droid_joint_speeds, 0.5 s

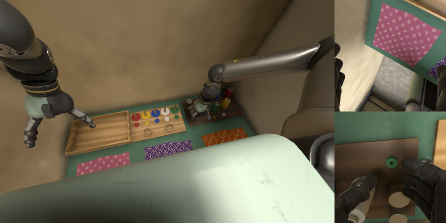R joints 98 54 -124 122 -63 -10 63, 406 -273 878, 0 1 -100, 0 100 1, 34, tips 0 -28 144, 23 24 146, 0 24 146, -23 24 146. L joints 152 33 -138 135 -76 46 -87, 314 288 1147, -31 29 -91, 25 -89 -37, 126, tips 0 76 145, 23 -74 147, 0 -74 147, -23 -74 147. Torso joints 783. Base. Head -12 60. Camera 117 -14 1495, 49 -10 -87, -21 -98 0

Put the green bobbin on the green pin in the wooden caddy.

[-0.09, -0.04, -0.01, -0.08, 0.07, -0.05, -0.04, 0.72, 0.000, 0.000, 0.000, 0.000, 0.002, 0.001, 0.000, 0.002, 0.001, 0.000, 0.002, 0.001, 0.00, 0.00, 0.00, 0.00, 0.00, 0.00, 0.00, 0.00, 0.000, 0.000, 0.000, 0.000, 0.000, 0.000, 0.000, 0.000, 0.000, 0.000, 0.000, 0.000, 0.000, 0.000, 0.000, 0.000, 0.00, 0.00]
